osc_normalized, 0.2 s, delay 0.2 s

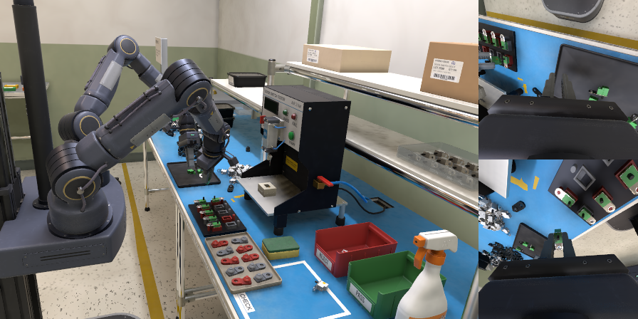R 465 95 101, -1 43 -90, -74 -61 -29, 15. L 447 280 85, 1 -41 -91, -12 90 -41, 13. Base. Camera 140 -1120 622, 32 88 -34, 94 -33 5

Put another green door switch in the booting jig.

[0.025, -0.075, -0.033, -0.118, 0.185, -0.571, 1.00, 0.023, 0.187, -0.078, 0.201, 0.000, 0.050, 0.46, 0.000, 0.000, 0.000]
